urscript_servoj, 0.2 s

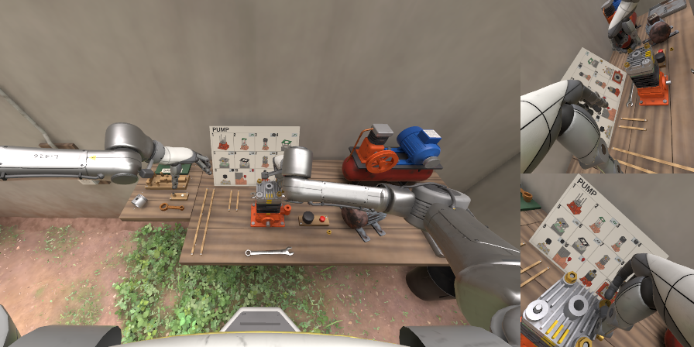R joints 48 39 -68 119 22 -85 77, 588 -67 222, 0 -1 -100, 99 13 0, 5, tips 17 37 122, 19 66 124, 7 49 67, -11 46 60. L joints 69 80 -91 129 60 -30 26, 548 236 280, 0 0 -100, -62 79 0, 104, tips 9 10 133, 25 -111 135, 7 -113 136, -11 -113 132. Torso joints 845. Base. Head 0 49. Camera 134 3 781, 66 0 -75, 0 -100 0
servoj([0.8328, 0.6759, -1.1868, 2.0840, 0.3759, -1.4833, 1.3456]) # right
rq_move(243) # right
set_thumb([0.017, 0.037, 0.122]) # right
set_index([0.019, 0.066, 0.124]) # right
set_middle([0.007, 0.049, 0.067]) # right
set_ring([-0.011, 0.046, 0.060]) # right
servoj([1.2025, 1.3986, -1.5856, 2.2534, 1.0409, -0.5242, 0.4575]) # left
rq_move(0) # left
set_thumb([0.009, 0.010, 0.133]) # left
set_index([0.025, -0.111, 0.135]) # left
set_middle([0.007, -0.113, 0.136]) # left
set_ring([-0.011, -0.113, 0.132]) # left
set_torso([0.845])
set_base([0.000, 0.000, 0.0000])
set_head([0.0010, 0.8499])

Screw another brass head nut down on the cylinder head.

servoj([0.8890, 0.8143, -1.2177, 2.0742, 0.6015, -1.0852, 0.8955]) # right
rq_move(230) # right
set_thumb([0.017, 0.033, 0.122]) # right
set_index([0.019, 0.070, 0.124]) # right
set_middle([0.007, 0.048, 0.068]) # right
set_ring([-0.011, 0.045, 0.061]) # right
servoj([1.2017, 1.3980, -1.5860, 2.2523, 1.0407, -0.5234, 0.4569]) # left
rq_move(1) # left
set_index([0.025, -0.112, 0.135]) # left
set_base([0.000, 0.000, -0.0002])
